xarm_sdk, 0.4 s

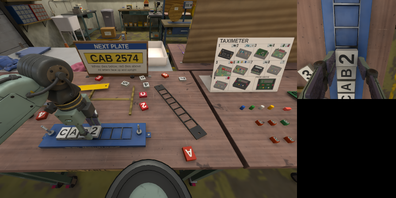R 437 220 59, -1 0 -100, -100 -1 1, 46. Base. Head 0 45. Camera 238 0 421, 71 0 -71, 0 -100 0
arm.set_servo_cartesian([436.9, 220.2, 59.3, 179.7, 0.1, -89.4])
arm.set_gripper_position(323)
base.move(0.0, 0.0, 0.0)
head.move(-0.1, 44.9)

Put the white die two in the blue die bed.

arm.set_servo_cartesian([437.1, 220.8, 49.7, 179.7, 0.1, -89.4])
arm.set_gripper_position(245)
base.move(-0.1, 0.1, 0.0)
